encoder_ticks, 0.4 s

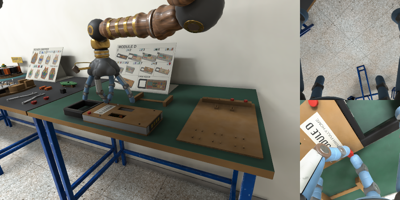R joints 29 57 -100 106 57 -89 69, 537 17 54, -1 2 -100, 98 18 -1, 8, tips 0 -13 178, 116 0 177, 0 14 178, -116 0 177. L joints 30 76 89 93 -76 -92 -33, 249 868 216, 0 0 -100, 0 -100 0, 195, tips 0 110 179, 110 0 179, 0 -110 179, -110 0 179. Torso joints 458. Base. Camera -25 -467 306, 84 41 -35, 42 -91 -6
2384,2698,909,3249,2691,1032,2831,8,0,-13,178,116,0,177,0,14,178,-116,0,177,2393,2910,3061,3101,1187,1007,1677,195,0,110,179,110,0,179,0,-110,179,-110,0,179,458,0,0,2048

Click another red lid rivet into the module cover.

2385,2693,904,3244,2685,1037,2828,0,0,-2,172,116,0,177,0,-2,168,-116,0,177,2393,2910,3061,3102,1187,1007,1677,195,0,110,179,110,0,179,0,-110,179,-110,0,179,458,0,0,2048
